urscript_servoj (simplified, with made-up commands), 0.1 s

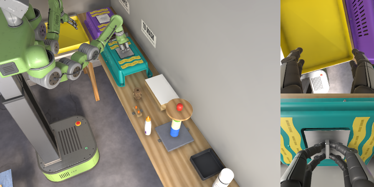R joints -37 60 13 31 135 117 86, 621 181 132, 18 0 -98, -2 100 0, 5, tips 18 -10 146, 18 11 146, -18 11 146, -18 -10 146. L joints 60 -19 80 69 117 152 -139, 297 577 160, 14 23 -96, 96 -26 8, 126, tips 18 74 147, 18 -74 147, -18 -74 147, -18 74 147. Torso joints 575. Base. Camera 161 -1120 1256, 27 59 -76, 91 -41 0
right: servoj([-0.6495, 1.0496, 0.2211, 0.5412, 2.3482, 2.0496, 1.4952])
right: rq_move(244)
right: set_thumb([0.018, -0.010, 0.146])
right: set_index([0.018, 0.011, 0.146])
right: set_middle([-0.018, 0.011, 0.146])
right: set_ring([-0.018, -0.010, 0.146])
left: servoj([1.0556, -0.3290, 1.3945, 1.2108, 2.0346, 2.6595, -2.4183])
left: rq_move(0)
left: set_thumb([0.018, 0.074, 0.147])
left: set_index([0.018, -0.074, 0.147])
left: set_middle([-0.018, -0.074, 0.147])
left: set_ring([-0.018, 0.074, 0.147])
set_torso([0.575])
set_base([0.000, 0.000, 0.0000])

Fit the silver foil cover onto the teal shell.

right: servoj([-0.6482, 1.0486, 0.2179, 0.5408, 2.3494, 2.0465, 1.5004])
right: rq_move(255)
right: set_thumb([0.017, 0.001, 0.141])
right: set_index([0.019, -0.009, 0.136])
right: set_middle([-0.017, -0.008, 0.138])
right: set_ring([-0.017, 0.009, 0.137])
left: servoj([1.0539, -0.3266, 1.3940, 1.2085, 2.0336, 2.6595, -2.4174])
set_base([0.000, 0.000, 0.0002])
